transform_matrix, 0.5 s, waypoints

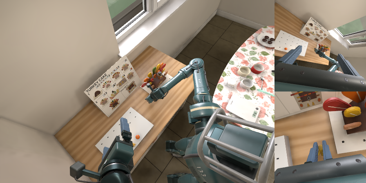R 353 -445 63, 35 -29 -89, -64 -77 0, 14. L 449 -24 651, 22 -74 -63, -51 -64 57, 110. Base. Camera 338 65 1114, 9 -47 -88, -100 -4 -8
right matrix: 0.681 -0.643 0.351 0.353 -0.573 -0.766 -0.291 -0.445 0.456 -0.003 -0.890 0.063; gripper: 0.014
left matrix: 0.832 -0.507 0.223 0.449 -0.194 -0.644 -0.740 -0.024 0.519 0.573 -0.634 0.651; gripper: 0.110
base: 0.000 0.000 0.000

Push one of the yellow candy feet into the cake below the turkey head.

right matrix: 0.673 -0.653 0.346 0.256 -0.581 -0.757 -0.298 -0.539 0.457 -0.001 -0.889 0.057; gripper: 0.010
left matrix: 0.832 -0.507 0.224 0.449 -0.194 -0.645 -0.740 -0.024 0.519 0.572 -0.635 0.651
